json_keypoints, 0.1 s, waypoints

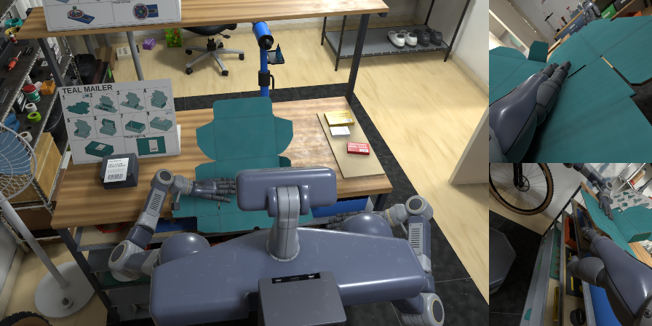R 302 -325 811, 6 27 -96, 21 94 28, 62, tips 20 72 107, 27 145 95, 4 154 101, -17 145 98, -39 125 83. L 513 130 815, 1 -40 -92, -3 92 -40, 32, tips 56 -105 73, 27 -146 93, 4 -157 97, -18 -148 94, -40 -125 83. Base. Camera -391 112 1926, 70 -6 -71, -11 -99 -2
{"right": {"points": [294.4, -357.4, 926.7, 293.2, -363.7, 800.0, 310.2, -286.3, 822.9], "thumb": [19.8, 72.2, 107.0], "index": [27.0, 145.1, 94.8], "middle": [4.3, 154.3, 101.4], "ring": [-17.4, 144.8, 97.6], "little": [-38.8, 124.7, 83.3]}, "left": {"points": [511.9, 177.0, 925.1, 512.5, 153.5, 804.6, 513.9, 105.6, 825.2], "thumb": [55.7, -104.5, 73.4], "index": [26.7, -146.5, 92.9], "middle": [4.3, -157.0, 97.3], "ring": [-17.7, -147.9, 93.6], "little": [-40.0, -124.6, 83.1]}, "base": [0.0, 0.0, 0.000]}

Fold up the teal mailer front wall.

{"right": {"points": [298.1, -327.5, 926.8, 296.5, -333.8, 800.1, 313.6, -256.5, 822.8], "thumb": [19.9, 72.2, 107.1], "index": [27.0, 144.8, 94.9], "middle": [3.5, 156.2, 98.7], "ring": [-18.1, 145.1, 97.3], "little": [-39.0, 125.5, 82.0]}, "left": {"points": [512.8, 173.0, 918.5, 512.9, 147.9, 799.7, 513.9, 113.3, 812.8], "thumb": [55.1, -103.5, 75.6], "index": [26.8, -139.5, 101.0], "middle": [4.3, -149.8, 105.4], "ring": [-17.7, -141.2, 101.4], "little": [-40.0, -122.0, 85.8]}, "base": [-0.4, 0.0, 0.000]}
